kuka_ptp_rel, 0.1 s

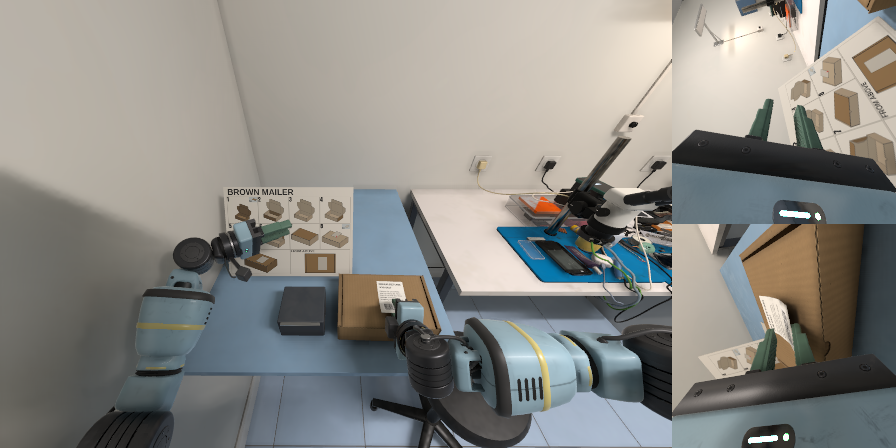R joints 80 41 -100 122 -1 -82 9, 486 -154 848, 81 -1 -58, -58 2 -81, 23. L joints 47 10 -2 90 79 -60 6, 623 134 1001, 56 -82 -8, 34 32 -88, 30. Torso joints 454. Base. Camera 171 0 1380, 78 0 -63, 0 -100 0

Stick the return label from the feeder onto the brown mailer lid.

R: PTP_REL {A1 1.19, A2 0.00, A3 1.36, A4 -0.77, A5 6.34, A6 1.00, A7 -2.34}
R: GRIP(27.6)
L: PTP_REL {A1 -0.02, A2 0.00, A3 0.00, A4 0.07, A5 -0.02, A6 0.00, A7 0.04}
